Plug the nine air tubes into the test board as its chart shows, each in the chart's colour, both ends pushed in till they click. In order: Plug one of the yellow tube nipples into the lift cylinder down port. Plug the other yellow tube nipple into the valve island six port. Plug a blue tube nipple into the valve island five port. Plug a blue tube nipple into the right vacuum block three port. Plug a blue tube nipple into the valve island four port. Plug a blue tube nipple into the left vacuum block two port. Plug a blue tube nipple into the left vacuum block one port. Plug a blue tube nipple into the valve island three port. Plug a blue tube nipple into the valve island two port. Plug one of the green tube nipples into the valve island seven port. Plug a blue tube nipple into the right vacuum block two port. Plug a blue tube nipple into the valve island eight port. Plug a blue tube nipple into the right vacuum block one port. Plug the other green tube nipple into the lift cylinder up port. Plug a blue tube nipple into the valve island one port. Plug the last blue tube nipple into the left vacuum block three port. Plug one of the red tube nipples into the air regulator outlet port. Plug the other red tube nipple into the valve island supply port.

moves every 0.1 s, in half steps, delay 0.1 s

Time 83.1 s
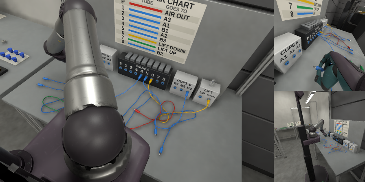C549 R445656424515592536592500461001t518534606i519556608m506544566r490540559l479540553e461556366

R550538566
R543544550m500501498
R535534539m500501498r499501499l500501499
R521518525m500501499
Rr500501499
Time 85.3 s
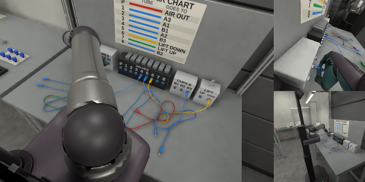C549 R455663440517593531588500453001t517535606i518557608m506545563r490542556l478542551e460578367

R508496518t502510495i502489494
R507498515t503512494i502487492
R507496515t504513494i503486491
Rt504514493i503484490
Ri503484490
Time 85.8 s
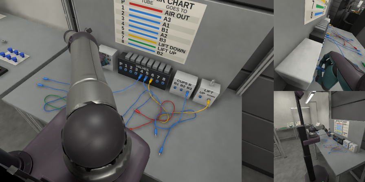C549 R456664443517594531588499453000t516536605i519557608m506545563r490543556l478542551e458582366

hold
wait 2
R503496503t503507497i502491496
R503496499t500499500i500499500
R500496496t500498501i500502500
R500498494t500495501i499503500
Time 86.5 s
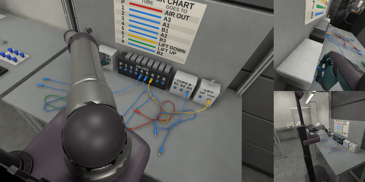C549 R456663443517593532588500453002t515535605i518559608m506545563r490543556l478542551e459580366

Rt500494499i499508499m500499503r500499502l500499501
R499496491t501492500i499509499m500499507r500500504l501497503
R496482488t501495501i499506500m500498507r500499505l500499504
R494468483i500502500m500499507r500499503l500499503
R488448470502500501500t501500501i500499500m500500505r500497504l500500505
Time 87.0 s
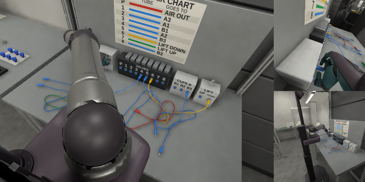C549 R455662442517593532588500453014t516526606i517568607m506543570r490542561l478540554e460577367

R483436459503500499500i500499500r500498504
R477434442504500500500l501500504
R474444428505500498500m500500501r500500502e507402492
R471462425r500500502
R477480431
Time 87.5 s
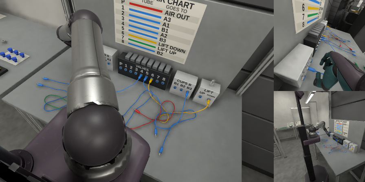C549 R451652433517592534588500453014t517527606i517567607m506543574r490540565l479539559e463558366

R484494451501500498500
hold
hold
R500498494
hold
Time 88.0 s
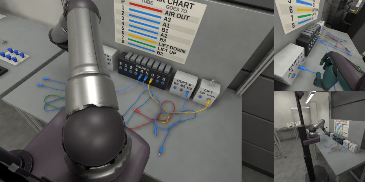C549 R448650426519592535588500453013t517527606i517567607m506543574r490540566l479539560e462554366

hold
hold
B500507500
B500519500
B501533499
B501544499
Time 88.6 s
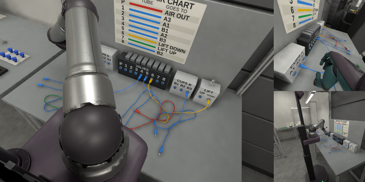C549 R443650428518592535588500453013t517527606i517567607m506543574r490540566l479539560e456554368

B501551499
B501554500
B501554499
B501549499
B501541499
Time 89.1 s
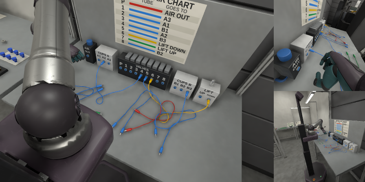C549 R417651441519592535588500453013t517527606i517567607m506543574r490540566l479539560e433554380

B501529500
B501516500
hold
hold
hold
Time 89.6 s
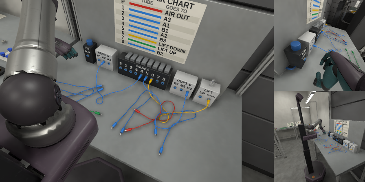C549 R413650444519592535588500453013t517527606i517567607m506543574r490540566l479539560e426553384

hold
hold
hold
hold
R505498493
R517500478
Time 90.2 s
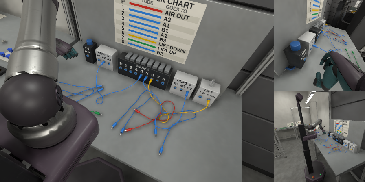C549 R412650444519592535588500453013t517527606i517567607m506543574r490540566l479539560e426554384

R534502460
R558506432
R579508410500502500500
R590510393500504500500
R597512385500506500500
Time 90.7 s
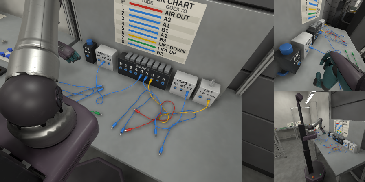C549 R423652432519592535588500453013t517527606i517567607m506543574r490540566l479539560e434544383

R598514381500508500500
R600518382498510499500
R600524382497510501500
R599532385497512501500
R592548392499512502500
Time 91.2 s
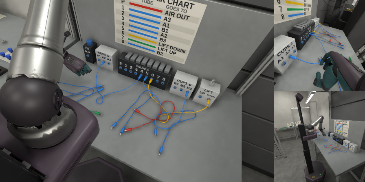C549 R440656412520592534586500448013t517527606i517567607m506543574r490540566l479539560e446536381

R582562401500512500500
R564570420
R548566441
R528546466
hold
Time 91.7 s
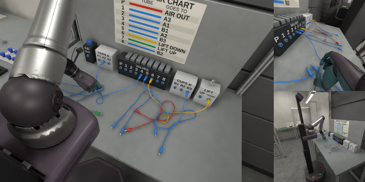C549 R454668395522592533583500443013t517527606i517567607m506543574r490540566l479539560e449541383

hold
hold
R501500496
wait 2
R509508504500502500500
R517516511
